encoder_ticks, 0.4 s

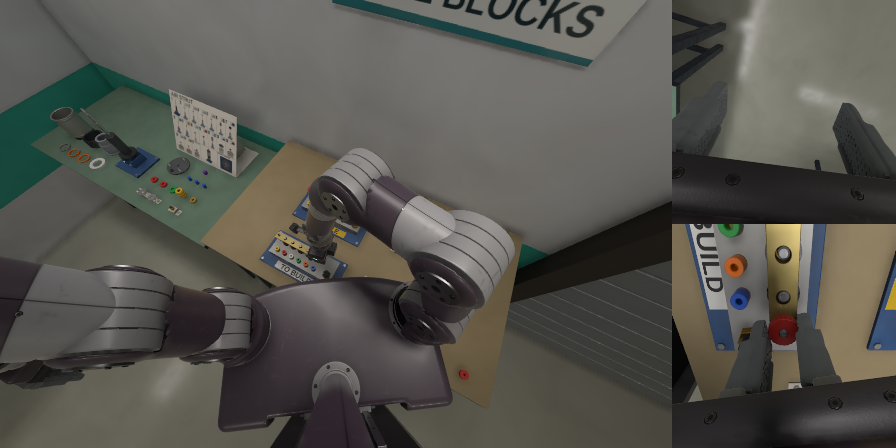R joints -42 14 66 86 -2 14 157, 284 12 96, 0 -1 -100, 92 -39 1, 25. L joints 91 16 -6 133 0 38 -28, 56 484 309, 0 -1 -100, -89 45 -1, 94. Torso joints 851. Base. Camera 5 -5 858, 46 -4 -89, -9 -100 0
1567,2207,2794,3029,2028,2210,3836,25,3083,2227,1981,3560,2051,2475,1728,94,851,0,0,2048

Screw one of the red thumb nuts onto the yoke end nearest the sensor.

1568,2207,2794,3030,2036,2209,3943,0,3084,2228,1981,3560,2051,2476,1727,94,851,0,0,2048
